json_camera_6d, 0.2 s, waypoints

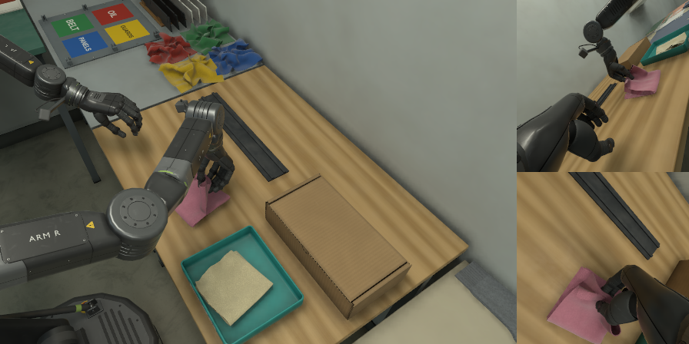R -142 29 1021, -43 82 39, 63 -3 77, 0, tips 14 42 123, 19 56 126, 5 55 124, -12 49 122, -27 51 109. L -354 -109 1078, 41 63 66, -90 19 38, 28, tips 15 -25 124, 21 -68 126, 4 -69 125, -13 -69 122, -28 -71 109. Base. Camera 841, 0 -65 -76
{"right": {"position": [-0.142, 0.029, 1.021], "rotation": [-0.643, -0.578, 0.503, 0.634, -0.033, 0.773], "gripper": 0.000, "thumb": [0.014, 0.042, 0.123], "index": [0.019, 0.056, 0.126], "middle": [0.005, 0.055, 0.124], "ring": [-0.012, 0.049, 0.122], "little": [-0.027, 0.051, 0.109]}, "left": {"position": [-0.354, -0.109, 1.078], "rotation": [-0.120, 0.751, -0.649, -0.905, 0.186, 0.383], "gripper": 0.028, "thumb": [0.015, -0.025, 0.124], "index": [0.021, -0.068, 0.126], "middle": [0.004, -0.069, 0.125], "ring": [-0.013, -0.069, 0.122], "little": [-0.028, -0.071, 0.109]}, "base": [0.000, 0.000, 0.000]}

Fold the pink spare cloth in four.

{"right": {"position": [-0.140, 0.031, 1.027], "rotation": [-0.643, -0.577, 0.503, 0.604, 0.023, 0.797], "gripper": 0.000, "thumb": [0.018, 0.068, 0.110], "index": [0.020, 0.038, 0.118], "middle": [0.005, 0.048, 0.121], "ring": [-0.012, 0.049, 0.122], "little": [-0.027, 0.051, 0.109]}, "left": {"position": [-0.354, -0.109, 1.078], "rotation": [-0.120, 0.752, -0.649, -0.904, 0.187, 0.384], "gripper": 0.028, "thumb": [0.015, -0.024, 0.124], "index": [0.021, -0.068, 0.126], "middle": [0.004, -0.069, 0.125], "ring": [-0.013, -0.069, 0.122], "little": [-0.028, -0.072, 0.109]}, "base": [0.000, 0.000, 0.000]}
